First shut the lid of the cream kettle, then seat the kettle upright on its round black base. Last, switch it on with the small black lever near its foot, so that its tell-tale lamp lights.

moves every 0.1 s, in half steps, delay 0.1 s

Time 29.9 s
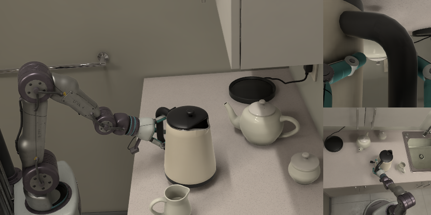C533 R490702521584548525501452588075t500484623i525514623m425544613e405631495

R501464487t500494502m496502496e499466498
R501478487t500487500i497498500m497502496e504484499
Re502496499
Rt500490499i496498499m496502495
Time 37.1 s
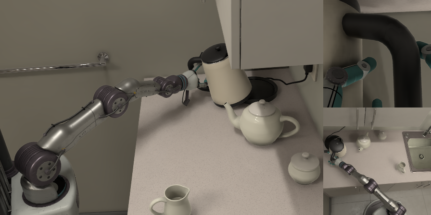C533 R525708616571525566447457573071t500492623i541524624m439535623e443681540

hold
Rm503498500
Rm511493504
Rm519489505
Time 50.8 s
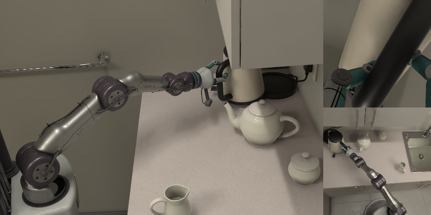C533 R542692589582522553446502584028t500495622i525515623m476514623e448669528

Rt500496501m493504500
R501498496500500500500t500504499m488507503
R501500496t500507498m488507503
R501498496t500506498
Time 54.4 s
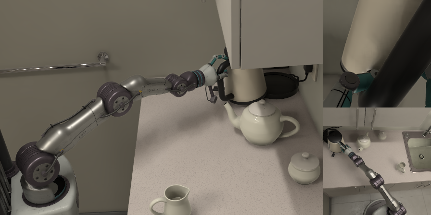C533 R544688592583510555445500583042t500514606i525515623m465520622e449674530

R480500541500492500500
R480504534498494501500i501501500m504498500
R480510526499494502500m505497500
R482516511m503498500
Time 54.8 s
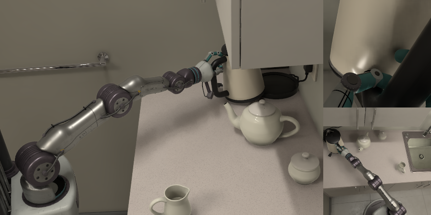C533 R539689600580510559441500581041t500515605i526515623m469518623e448676533

R483520498499498502500m500500501
R483522492m498501502
R485522491i498499501m503498501
R488514493m504498500
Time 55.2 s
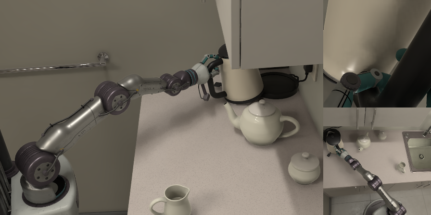C533 R537692601580511560440500580041t500514606i527515623m469518624e447674533

Ri499500500
R497500497498500501500m502499499
hold
hold
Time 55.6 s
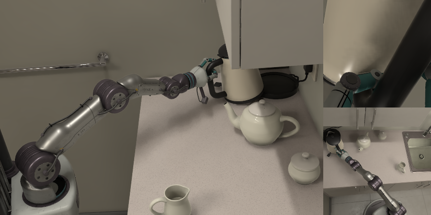C533 R535694601579511560440500580037t500515606i526515623m473516623e446672533

R499498496t500497502i512507500m489506500
Rt500484513
Rt500487507
Rt500487505
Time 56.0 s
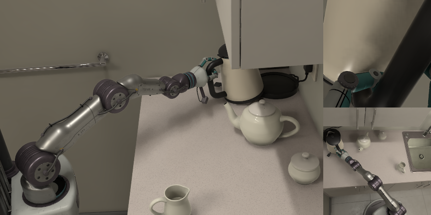C533 R535694601579512560440500580044t500506613i535520624m465520623e446672533

Rt500488502m498501500
Rt500489502
Rt500489502
Rt500487502
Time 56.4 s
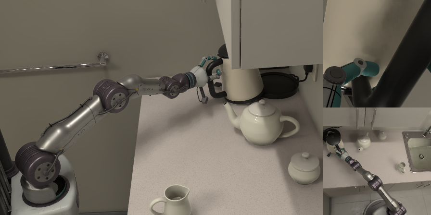C533 R535694601579512560440500580048t500494616i537521623m463522623e446672533

Rt500480507
Rt500483506
hold
hold
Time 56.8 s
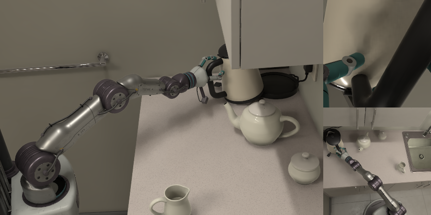C533 R535694601579512560440500580063t500472623i537522623m462522623e446672533

hold
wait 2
R498496494
hold
hold
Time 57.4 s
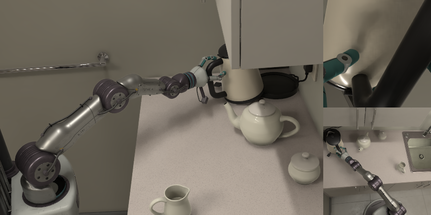C533 R535694600579512560440500580064t500470623i537522623m462522623e446672533

hold
R484498486502500501500
R468496473503500505500
R453494463504500509500
R448496458505502511500
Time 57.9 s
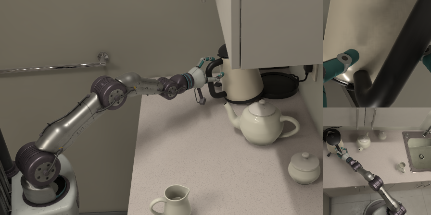C533 R531694597579512560440498580064t500470623i537522623m462522623e443663530

R453500463508502514500
R463502470511502518500
R478508481514504521500
R488510487517506525500
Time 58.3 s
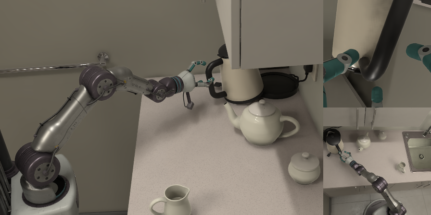C533 R522694591579517559442486580064t500470623i537522623m462522623e438655527

R494512491519506526500
R494512493520508528500
R496514493520508528500
R498514492520508528500
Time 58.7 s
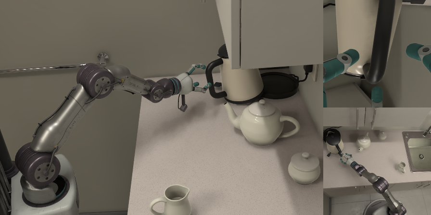C533 R521697590577524559451465580064t500470623i537522623m462522623e438654527

R498514494520510528500
R499512496520510528500
R499514496520510528500
R499514496520510528500
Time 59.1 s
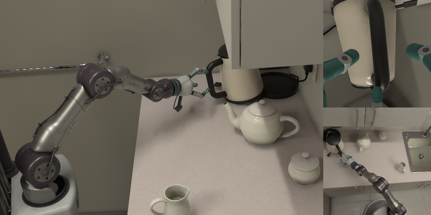C533 R521701589576531557465445576064t500470623i537522623m462522623e438654527

R501514498519512526500
R501514498519512526500
R502514499519512524500
R502512499519512524500
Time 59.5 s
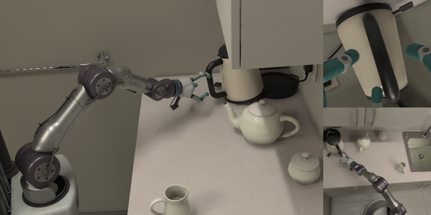C533 R521704589574537556483430569064t500470623i537522623m462522623e439656527

R504512501518512522500
R504514501516512523500
R507514502516512523500
R507514502519514524500
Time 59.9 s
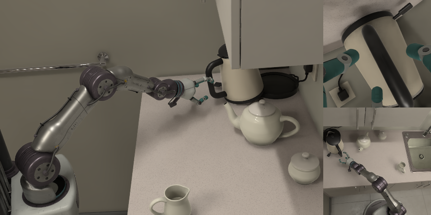C533 R522707590572542554501421561064t500470623i537522623m462522623e440658528

R507514502519514524500
R507514502518514522500
R507512504518514522500
R507514504516514523500
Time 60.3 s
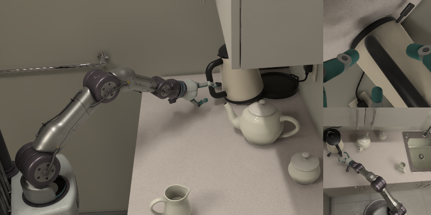C533 R524711591570547553520415549064t500470623i537522623m462522623e442661530

R507514504516514523500
R507514502516514521500
R506510500515512517500
R504508499509510512500
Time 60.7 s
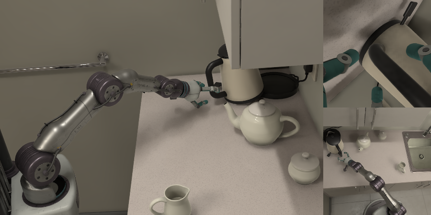C533 R525714593568552551538415536064t500470623i537522623m462522623e443665531

R502502499506504507500
hold
R499498496500500500500
hold
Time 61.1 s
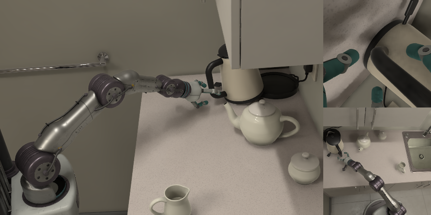C533 R526715593568553551543415532064t500470623i537522623m462522623e444666531

R501500498
R506504500
R512508505
R514510507
R514510507
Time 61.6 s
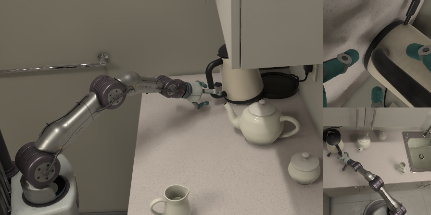C533 R527716594568553551543415532064t500470623i537522623m462522623e445670532

R509506504
hold
hold
hold
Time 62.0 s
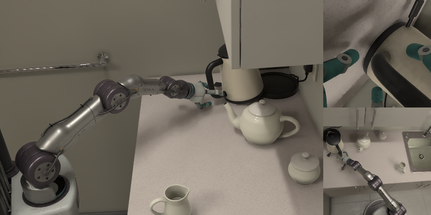C533 R529718595568553551542415532064t500470623i537522623m462522623e446672533

Ri486492500m514492500
Ri493496503m507496503
Ri491495502m509495502
Ri491495501m509495501
Ri488493500m512493500
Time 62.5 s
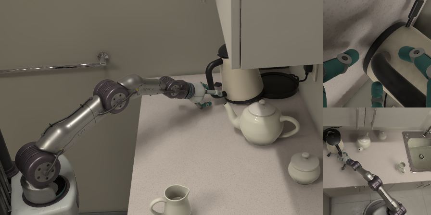C533 R529718595568553551542415532051t500470623i528516626m471517626e446672533

Ri488493499m512493499
Ri488493498m512493498
Ri488493497m512493497
Ri488493497m512493497
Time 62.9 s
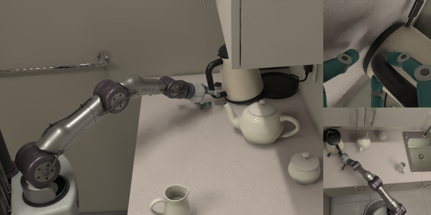C533 R529718595568553551542415532032t500470623i516509625m483510625e446672533

Ri487493496m513493496
hold
hold
R501494498501500498500
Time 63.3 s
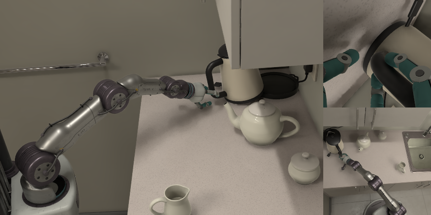C533 R529717595568553551542415532030t500470623i515509626m484509626e446672533

R504488499505500495500
R506482500506500492500
R508478500506500492500
R508476500506500492500
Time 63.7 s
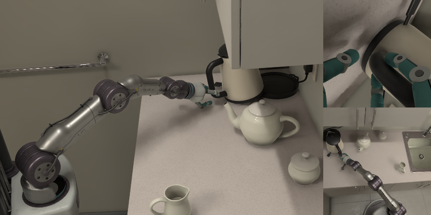C533 R530716596569550552540413530030t500470623i515509626m485509626e446672533

R508476500508500492500
R509474502508500492500
R511474501506500492500
R510476499506500490500
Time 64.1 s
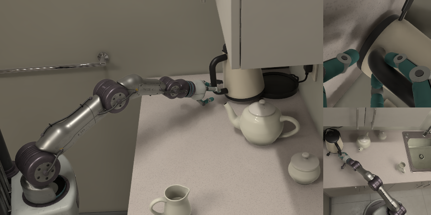C533 R531712597572544554535410526030t500470623i515509626m485509626e446672533

R508478498506500492500
R504484499505500495500
R501490498
hold
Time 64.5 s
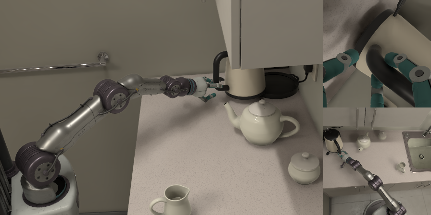C533 R533709597574540555532408524030t500470623i515509626m485509626e446672533

R501496496
R501494496
R506486498503500495500
R508476500506500492500
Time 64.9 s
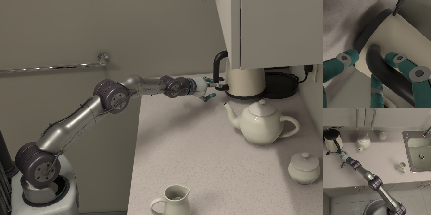C533 R533709597574539555532408524029t500470623i515509626m485509626e446672533

R511472501508500490500
R511470503510500489500
R511468503510500489500
R511464503510500489500
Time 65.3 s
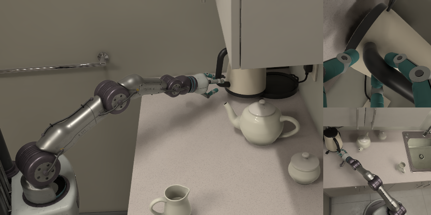C533 R535704599576531557525405519029t500470623i515508626m486508626e447674533

R513466503508500490500
R513468503508500490500
R511470503508500490500
R511472501508500490500
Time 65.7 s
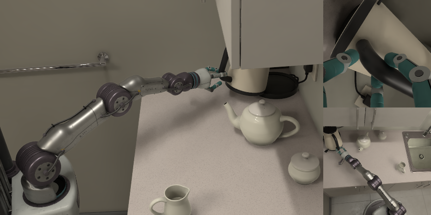C533 R538699600578524558520403514029t500470623i515508626m486508626e448676533

R506472500508500490500
R501474498506500490500
R492482494
R485490490
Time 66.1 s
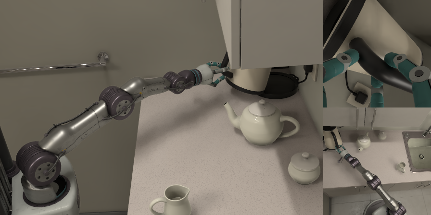C533 R540694601580516558513401510028t500470623i515509626m487508626e448678534

R485492491501500498500
hold
hold
hold
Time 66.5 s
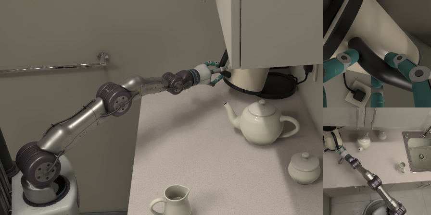C533 R539693601579515559512401509028t500470623i515509626m487508626e447675533

R487496491499500502500
R480494487
R473492484497498505500
R469492485495498505500
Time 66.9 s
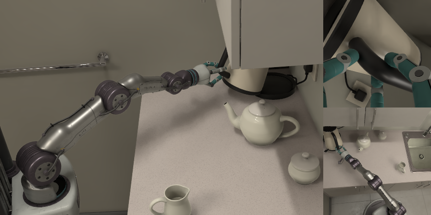C533 R537693600579517559514401510028t500470623i515509626m487508626e446672532

R469492485496498507500
R469492483496498507500
R471492483495498505500
R471492483495498505500
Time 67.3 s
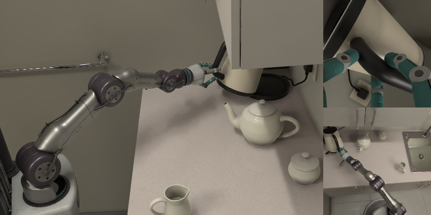C533 R531693597577524559519403514028t500470623i515509626m487508626e442662530

R473492484495498505500
R476492486495498505500
R485494490
hold
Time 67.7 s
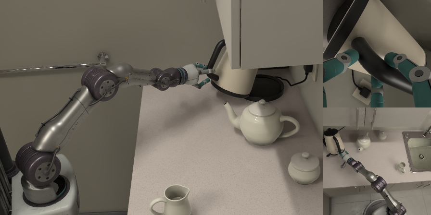C533 R526692595576529558523404518028t500470623i515509626m487508626e439657528

hold
R489496489500500500500
R478496481501500502500
R469494475499500502500
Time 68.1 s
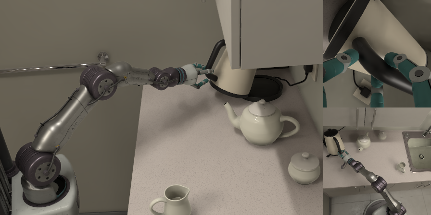C533 R524693594576529558523404518029t500470623i515509626m486508626e438655528

R466492472
R466494472499500502500
R466494472499500502500
R466494472499500502500
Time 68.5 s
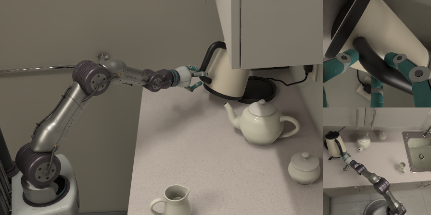C533 R518692590575532558525405519029t500470623i515508626m486508626e434649524

R466496472497500503500
R469496475
R473496478
R483494484500500500500
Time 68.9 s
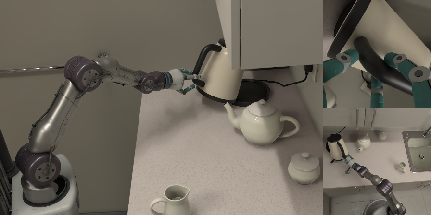C533 R511692586574534558527406521029t500470623i514508626m486508626e430644521

hold
hold
hold
R498510494498500501500
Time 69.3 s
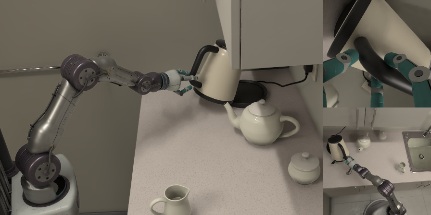C533 R510692585574534558527406521029t500470623i514508626m486508626e429643521

R500524494
R502536493497500503500
R507542494497502505500
R511534495t500503500
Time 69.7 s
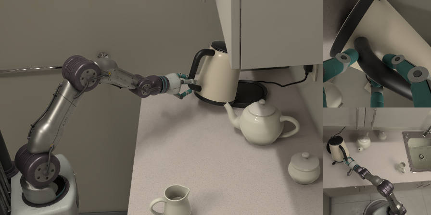C533 R510698584574536557528407523024t500468623i511506625m490506624e431646523

R517526495499502502500t500506499m506497497
R524518498498502501500t500510498m505498498
R529516499498502501500t500513497m506497497
R529510499500502500500t500516496i494497497m507497497
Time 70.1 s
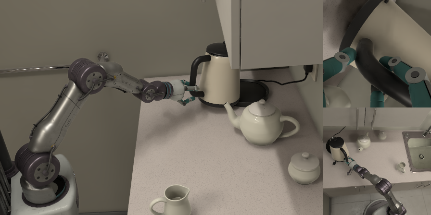C533 R514704584574538555530408524019t500467623i508504624m494503622e435650524

R529508499501504502500t500517496i493496497m507496497
R527504499
R527502501
R525502502499502498500t500500499
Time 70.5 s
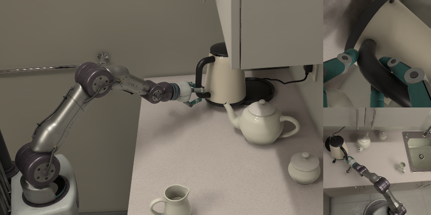C533 R520706585574540554532408523016t500470624i507504624m495503623e438654525

R523500500
R514500498502502499500t500502499
Rt500507498i493496497
Rt500512497m505497497
